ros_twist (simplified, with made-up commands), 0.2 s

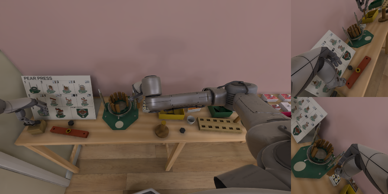R 600 -104 1050, 6 1 -100, 98 16 6, 0, tips 17 39 134, 17 60 135, 7 48 68, -11 46 60. L 607 401 1057, 0 0 -100, -72 70 0, 48, tips 13 -18 134, 24 -83 136, 6 -83 135, -11 -84 131. Base. Head -15 48. Camera 132 -19 1598, 64 -17 -75, -26 -97 0

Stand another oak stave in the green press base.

right_twist: {linear: {x: 0.093, y: 0.208, z: 0.025}, angular: {x: -0.04, y: -0.01, z: 0.15}}
right_gripper: {position: 0.000}
right_thumb: {thumb_x: 0.000, thumb_y: 0.000, thumb_z: -0.005}
right_index: {index_x: 0.000, index_y: 0.000, index_z: 0.000}
right_middle: {middle_x: 0.000, middle_y: 0.000, middle_z: 0.000}
right_ring: {ring_x: 0.000, ring_y: 0.000, ring_z: 0.000}
left_twist: {linear: {x: 0.000, y: 0.002, z: -0.001}, angular: {x: 0.00, y: 0.00, z: 0.00}}
left_gripper: {position: 0.048}
left_thumb: {thumb_x: 0.000, thumb_y: 0.000, thumb_z: 0.000}
left_index: {index_x: 0.000, index_y: 0.000, index_z: 0.000}
left_middle: {middle_x: 0.000, middle_y: 0.000, middle_z: 0.000}
left_ring: {ring_x: 0.000, ring_y: 0.000, ring_z: 0.000}
cmd_vel: {linear: {x: 0.000, y: 0.000}, angular: {z: 0.00}}
head: {pan: 0.00, tilt: 0.00}
